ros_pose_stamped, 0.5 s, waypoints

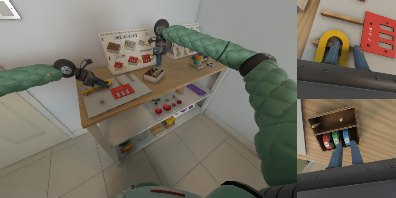R 817 -133 103, 0 1 -100, 83 -56 0, 20. L 698 232 36, 34 -62 -71, -88 -48 0, 34. Base. Camera 144 -5 410, 72 -6 -69, -8 -100 0
right_pose: {position: {x: 0.8169, y: -0.1333, z: 0.1029}, orientation: {x: -0.882, y: -0.470, z: -0.004, w: 0.002}}
right_gripper: {position: 0.0203}
left_pose: {position: {x: 0.6982, y: 0.2324, z: 0.0359}, orientation: {x: 0.795, y: -0.470, z: 0.329, w: 0.197}}
left_gripper: {position: 0.0339}
base: {forward: 0.0000, left: 0.0000, turn_left: 0.000}

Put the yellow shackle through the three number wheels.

right_pose: {position: {x: 0.7995, y: -0.1722, z: 0.1270}, orientation: {x: -0.886, y: -0.449, z: -0.109, w: 0.048}}
left_pose: {position: {x: 0.6989, y: 0.2320, z: 0.0364}, orientation: {x: 0.797, y: -0.466, z: 0.330, w: 0.196}}
left_gripper: {position: 0.0109}
base: {forward: 0.0000, left: -0.0001, turn_left: 0.000}
